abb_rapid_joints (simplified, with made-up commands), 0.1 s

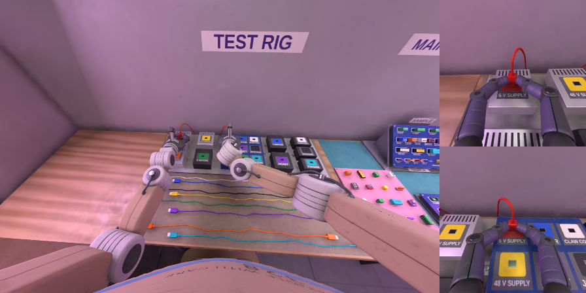R joints 49 -4 -76 57 27 -58 146, 614 -47 875, 87 -6 -49, -8 -100 -1, 8, tips 0 -13 145, 0 12 145. L joints 19 -7 -10 78 12 -28 85, 622 195 873, 93 -2 -37, -3 -100 0, 8, tips 0 12 145, 0 -13 146. Torso joints 510. Base. Head 0 48. Camera 95 0 1378, 67 0 -74, 0 -100 0
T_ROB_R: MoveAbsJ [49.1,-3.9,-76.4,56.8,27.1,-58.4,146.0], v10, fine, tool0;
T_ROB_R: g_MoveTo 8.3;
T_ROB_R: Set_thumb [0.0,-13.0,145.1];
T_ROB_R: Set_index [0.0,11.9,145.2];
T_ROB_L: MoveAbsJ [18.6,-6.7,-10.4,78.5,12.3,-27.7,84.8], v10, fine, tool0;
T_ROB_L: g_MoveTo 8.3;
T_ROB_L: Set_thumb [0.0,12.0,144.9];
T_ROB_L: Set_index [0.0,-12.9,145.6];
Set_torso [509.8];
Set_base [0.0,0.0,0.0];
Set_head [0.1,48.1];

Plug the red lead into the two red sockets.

T_ROB_R: MoveAbsJ [48.9,-4.2,-76.2,55.8,26.4,-57.9,146.2], v50, fine, tool0;
T_ROB_R: g_MoveTo 0.0;
T_ROB_R: Set_thumb [0.0,24.4,118.5];
T_ROB_R: Set_index [0.0,-38.3,99.3];
T_ROB_L: MoveAbsJ [18.6,-6.7,-10.3,77.5,12.2,-27.8,84.9], v80, fine, tool0;
T_ROB_L: g_MoveTo 0.0;
T_ROB_L: Set_thumb [0.0,-25.3,118.6];
T_ROB_L: Set_index [0.0,39.4,98.7];
Set_base [0.2,0.2,0.0];
